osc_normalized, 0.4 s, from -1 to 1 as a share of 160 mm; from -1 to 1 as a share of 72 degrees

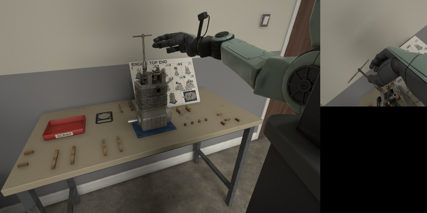R 495 286 1150, 6 99 -16, 99 -5 10, 21, tips 19 36 148, 31 76 150, 8 76 150, -14 49 80. Base. Camera -214 221 1218, 89 7 -45, 8 -100 -1

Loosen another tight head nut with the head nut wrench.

[0.017, 0.176, -0.108, 0.115, 0.057, -0.026, 0.64, 0.000, -0.016, 0.009, 0.003, 0.005, 0.007, 0.000, 0.008, 0.006, 0.004, 0.000, 0.001, 0.000, 0.000, 0.000]
